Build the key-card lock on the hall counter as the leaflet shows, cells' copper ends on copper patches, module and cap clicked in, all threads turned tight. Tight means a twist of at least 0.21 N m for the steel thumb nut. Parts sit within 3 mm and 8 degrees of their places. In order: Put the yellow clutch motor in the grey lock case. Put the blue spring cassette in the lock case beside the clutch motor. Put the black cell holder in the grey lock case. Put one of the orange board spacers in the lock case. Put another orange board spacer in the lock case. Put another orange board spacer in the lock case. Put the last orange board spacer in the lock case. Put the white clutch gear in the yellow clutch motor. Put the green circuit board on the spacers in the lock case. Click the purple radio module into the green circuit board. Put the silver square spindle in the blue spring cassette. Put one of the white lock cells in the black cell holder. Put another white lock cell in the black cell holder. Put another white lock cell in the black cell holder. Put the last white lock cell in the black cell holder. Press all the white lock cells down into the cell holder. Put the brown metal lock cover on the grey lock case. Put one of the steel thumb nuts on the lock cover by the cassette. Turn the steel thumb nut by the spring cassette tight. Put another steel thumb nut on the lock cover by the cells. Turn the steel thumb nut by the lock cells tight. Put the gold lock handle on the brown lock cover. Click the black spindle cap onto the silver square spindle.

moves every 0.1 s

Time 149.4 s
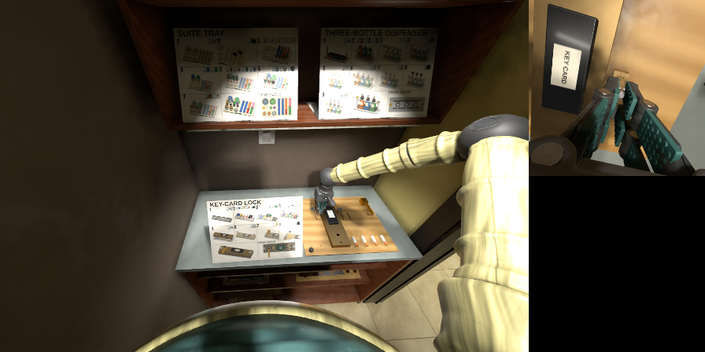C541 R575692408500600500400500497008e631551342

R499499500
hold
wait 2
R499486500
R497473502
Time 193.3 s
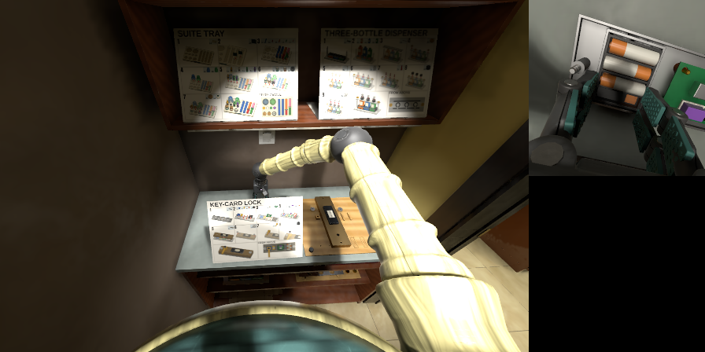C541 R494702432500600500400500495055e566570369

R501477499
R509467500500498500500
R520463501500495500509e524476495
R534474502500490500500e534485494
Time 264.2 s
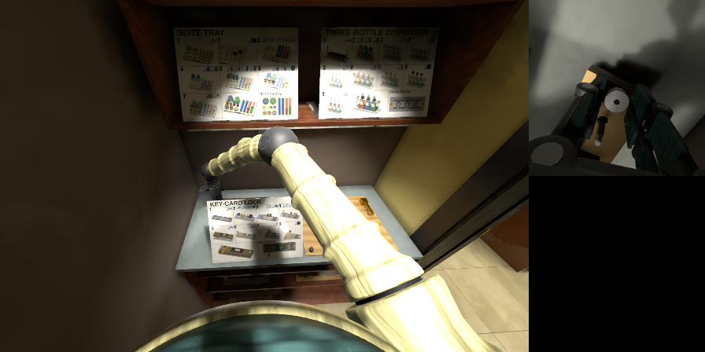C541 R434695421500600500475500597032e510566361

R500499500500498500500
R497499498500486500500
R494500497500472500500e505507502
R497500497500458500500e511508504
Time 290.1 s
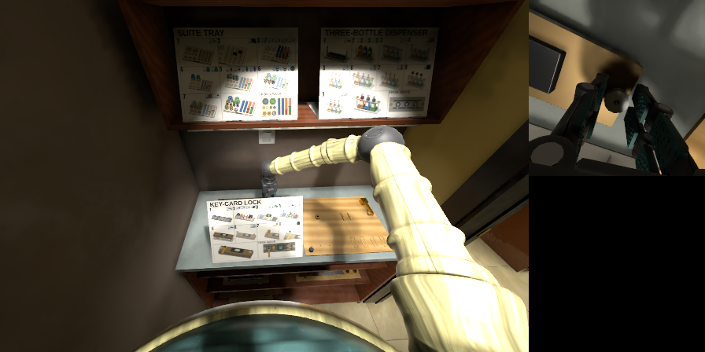C541 R506695425501600500595499530032e587571366

R501500500500461500468
R500500500500475500500e504505499
hold
hold
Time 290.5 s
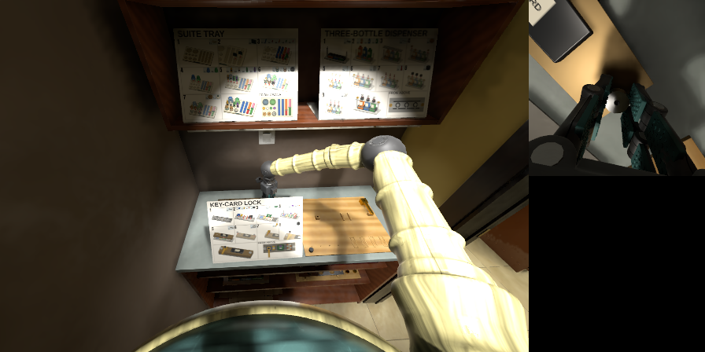C541 R506695425501600500577499564023e590575365

hold
R500500499500510500500
R500500499500524500500
R499500499500538500500e485480503
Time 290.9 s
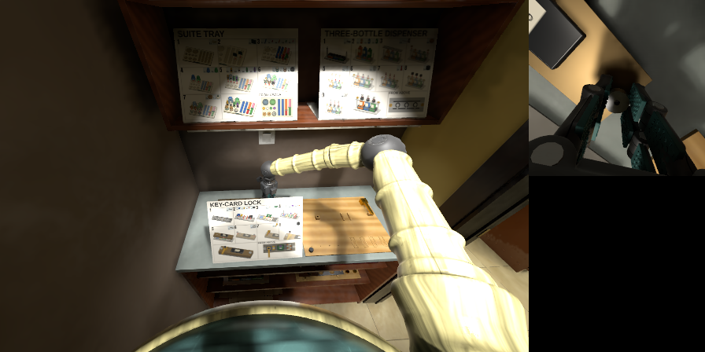C541 R506695425501600500586499550023e589574365

R499500499500547500500e471462504
R500500499500551500500
R500500499500552500500
R500500499500552500500
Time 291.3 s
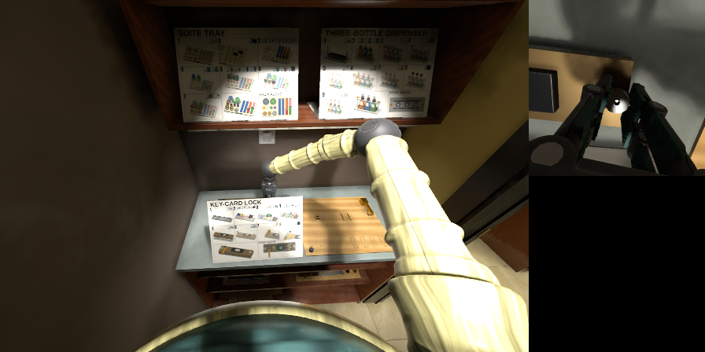C541 R507695426500600500599500488023e580562367

R500500499500553500500
R500500499500554500500e484487501
R500500499500554499500
R500500499500554499500e484488500
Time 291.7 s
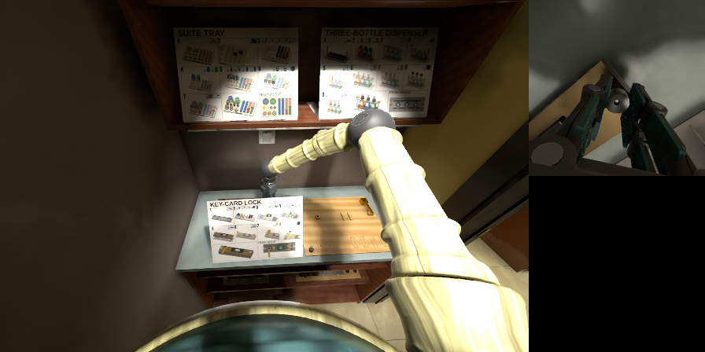C541 R506695425500600500552500415023e573556367

R500500499500554500500
R500500499500554500500
R500500499500555499500
R500500499500556499500e476487499
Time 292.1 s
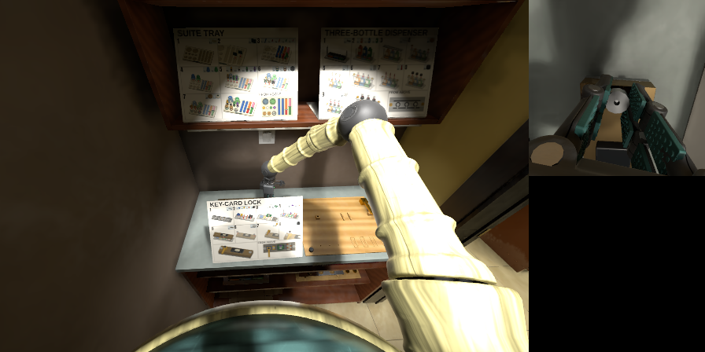C541 R506695425500600500472500404023e564550367

R500500499500557500500
R500500499500557500500
R500500499500557499500
R500500499499557499500
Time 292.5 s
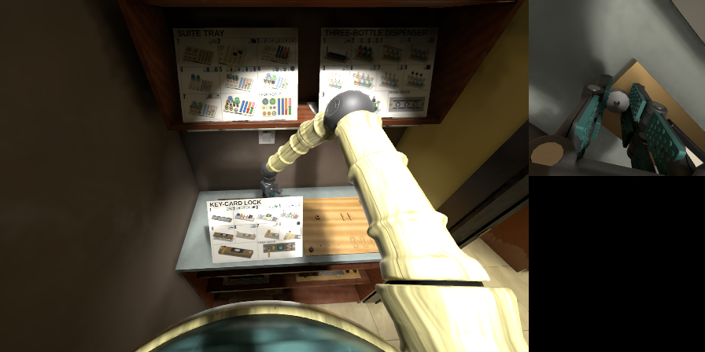C541 R506695425500600500409500458023e552544365

R500500499499557500500
R500500499500556500500e471491495
R500500499500557499500
R500500499500557499500
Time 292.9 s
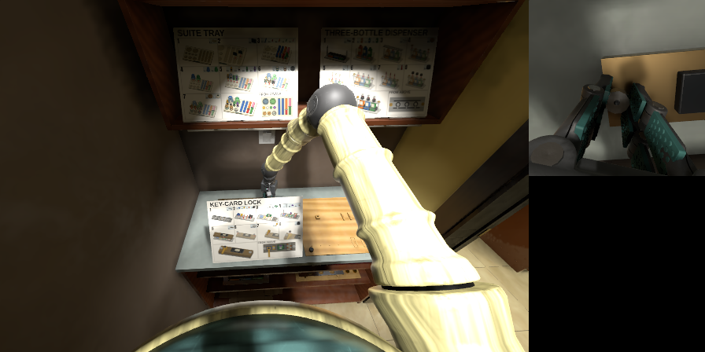C541 R506695425500600499409500542023e539540363

R500500499500557500500e471495494
R500500499500555500500
R500500499500547499500
R500500499500536499500
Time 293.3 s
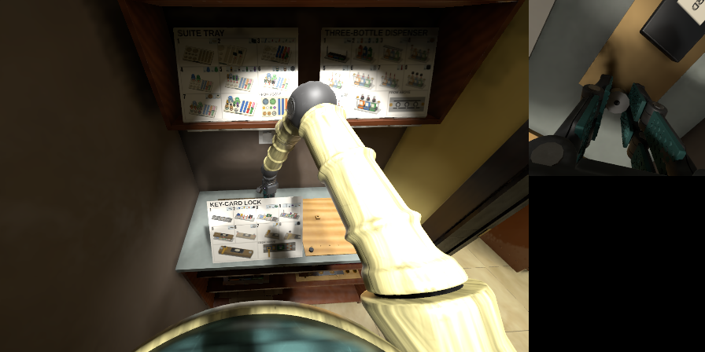C541 R506695425500600499468501595023e527538361

R500500499500520500500
hold
hold
R500500499500499500510
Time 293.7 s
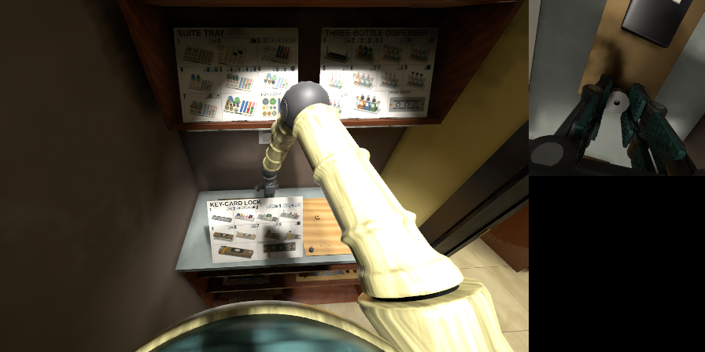C541 R506695425500600500485500599023e524538360

R500500499500499500509
hold
R500499500500500500500
R500499500500498500500
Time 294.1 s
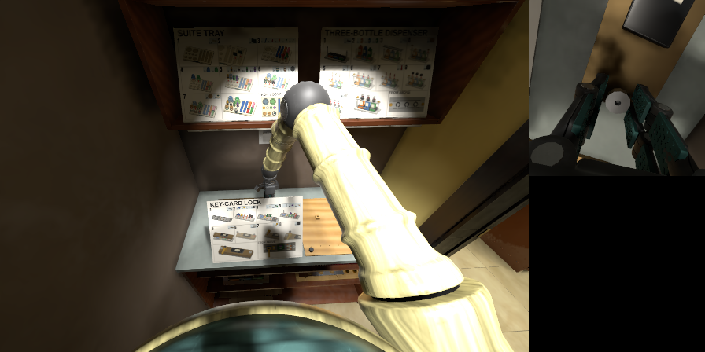C541 R507695425500600500485500599032e524538360

R500500500500486500500
R500500500500471500500e517502505
R500500500500457500500
R500500500500448500500
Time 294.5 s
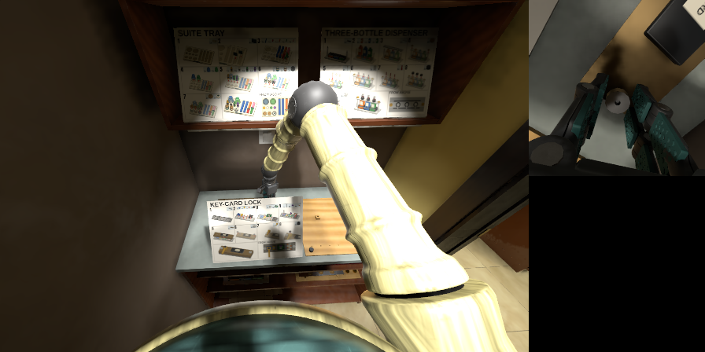C541 R507695425500600500447500585032e531538361

R500500500500444500500e532505507
R499499500500443500500
R500499500500443500500
R500499499499443500500
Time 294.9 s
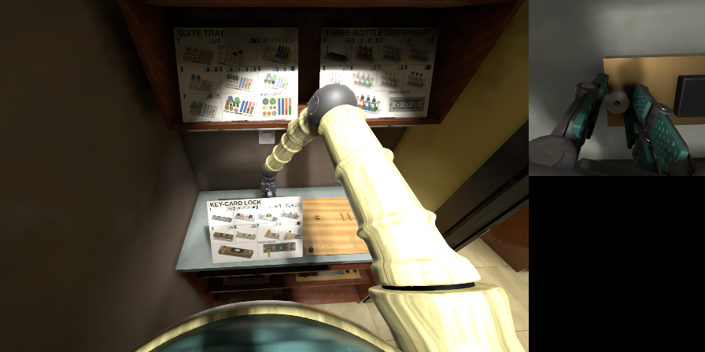C541 R506695425500600500401500516032e544541364

R500500500499443500500e533511505
R500500500500444500500
R500500500500444500500
R499500499500444500500e531515503
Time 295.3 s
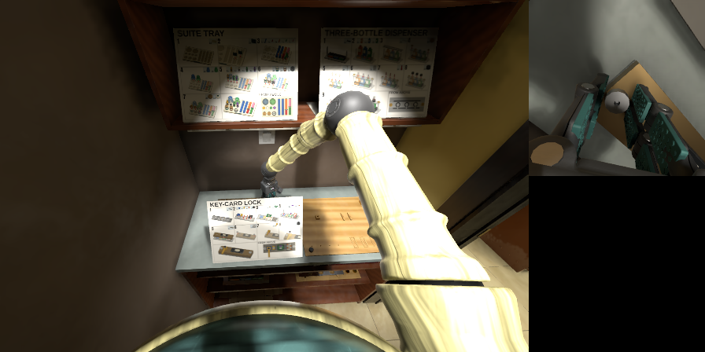C541 R506695425501600499423500436032e556545366

R499500499500443501500
R501500500500443501500
R500500500500444500500
R499500500500445500500
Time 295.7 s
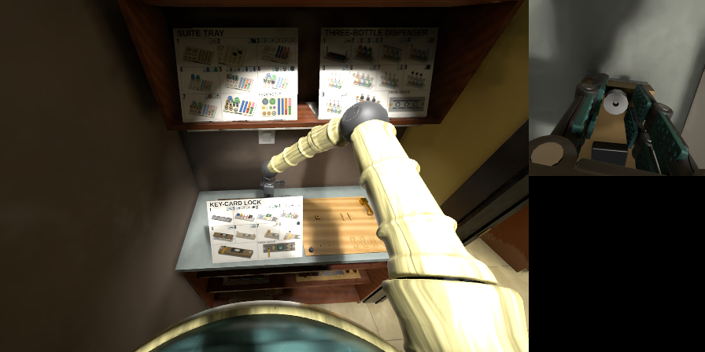C541 R506695425500600500499500400032e567552367

R499499500500446500500e520516501
R500500499500446500500
R501500500500447500500
R500500500500447500500e515514500
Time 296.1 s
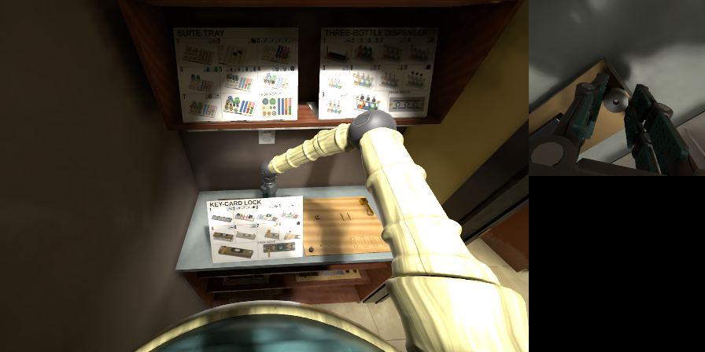C541 R506695425501600500572500431032e575558367

R499500500500447500500
R499500499500447500500e514513499
R500500499499449500500e518518498
R500500499499448500500e520524498
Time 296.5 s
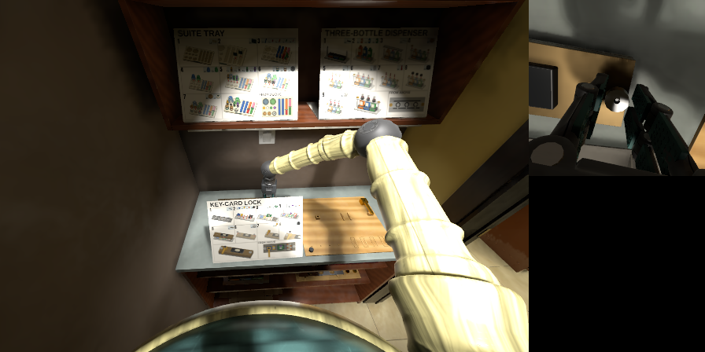C541 R506695425501600500600499503032e582564367

R500501500500451500500e523530497
R499500500500459500500e518525497
R500500500500469500468
R500500500500484500500
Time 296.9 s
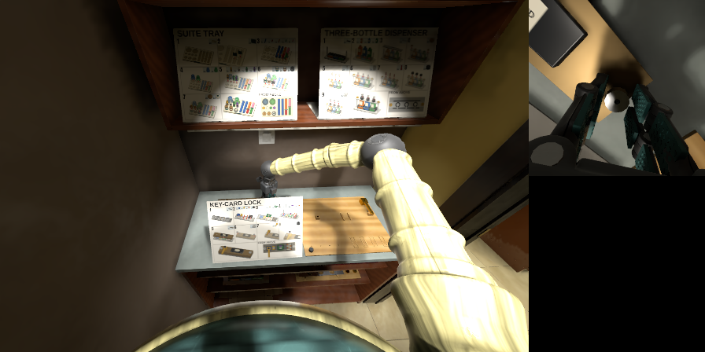C541 R506695425501600500579500561030e589574365

hold
hold
R499499500500506501500
R499500500500519501500
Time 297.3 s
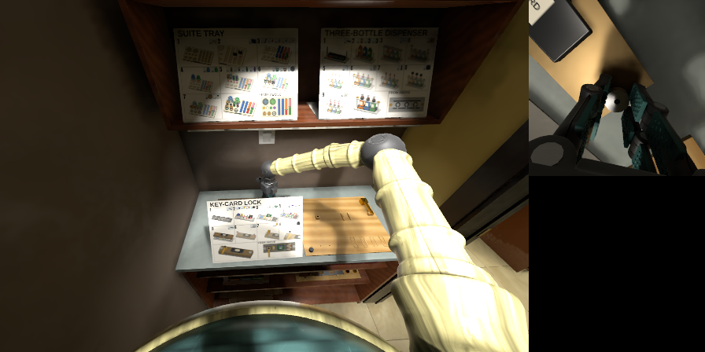C541 R506695425500600500579500562025e589574366

R499500500500532500500e492487501
R499500500500543500500e481475503
R499499500500550500500
R500499500500551500500
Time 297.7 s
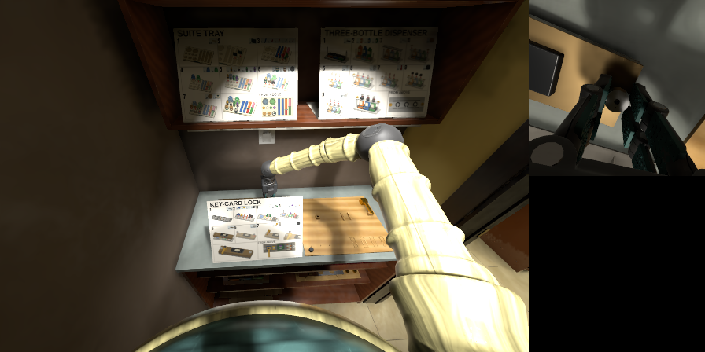C541 R506695425500600499600500506025e583566367

R500499500500551500500
R500499500500552499500e489490501
R500499500500552499500
R500499500500553499500
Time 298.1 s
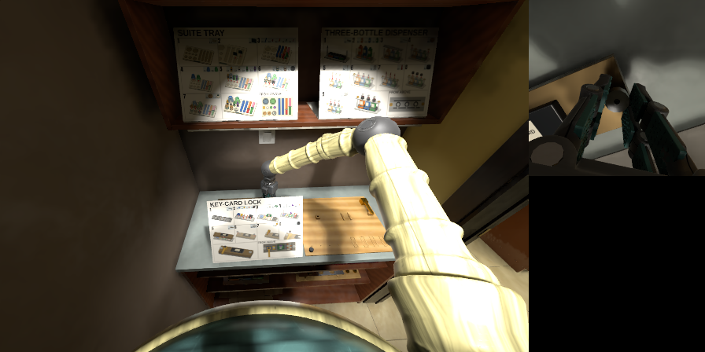C541 R506695425500600499575500434025e578561367

R501500500500554499500e486486500
R501500500500554499500
R501500500500554499500
R501500499500555499500e481486500
